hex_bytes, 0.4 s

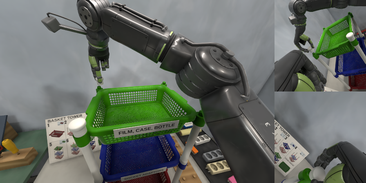R -164 123 376, 1 100 -1, -47 1 88, 25, tips 15 25 125, 24 63 125, 6 65 125, -10 42 56, -22 42 51. L -357 87 147, 25 95 17, -77 30 -56, 0, tips 21 -44 80, 17 -46 124, 6 -44 74, -10 -40 66, -22 -39 59. Base. Head -6 26. Camera 724, 0 44 90, 100 0 0

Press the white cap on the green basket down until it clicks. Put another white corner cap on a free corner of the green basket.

8448438A587A82F800E5280080080080181180C8008008008008008008008008007F880A800800800800FFF800800800800800800800800800800800800800800800800800800800800
